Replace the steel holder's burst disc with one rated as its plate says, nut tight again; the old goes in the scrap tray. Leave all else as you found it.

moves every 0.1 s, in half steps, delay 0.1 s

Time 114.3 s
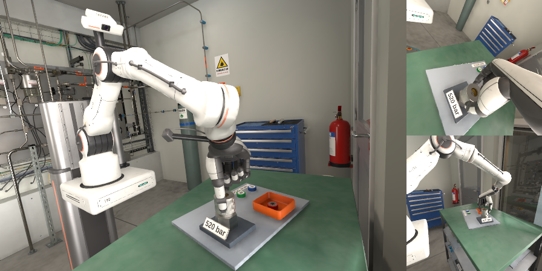C508 R507566386499600500529500596034t520527677i521603678m509561605r486557594l470555584e430459416

R498498502500574498500t503526495i502479495m500500495r500500496
R498496502498594498500i502479495m500500495r500500496l501501496
R498496502498600498500i502479495m500500495r500500496l501501497
R498496502499600496500m500500496r500500496l501501497
R498496502499592496500m500500496r500501496l500501497
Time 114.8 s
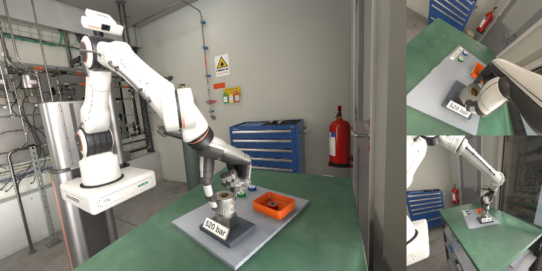C508 R507566385499600501588501547031t520529677i521601678m509561598r486557587l470557578e416445427

R498496502498584498500t503525495m500500496r500501496l500501497
R498496502498576498500m500500496r500501496l500501497
R498496502496560497500t503524495m500500496r499501496l500501497
R498496502496548499500
R500496502498540500500i503478495m500502498r499502498l500501498
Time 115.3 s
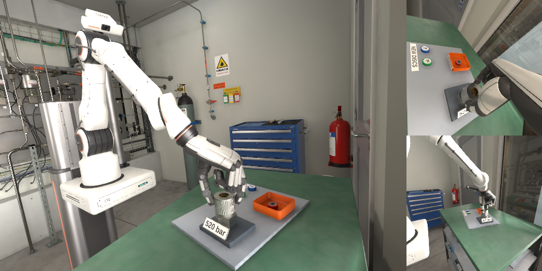C508 R506566385500600501599501484030t520530677i521602678m509562592r486558582l470559574e409439437

R500496502498532500500
R498496502498528500500
R498496502498524500500m500501499r500502499
R500496502498520500500
R498496502498518500500
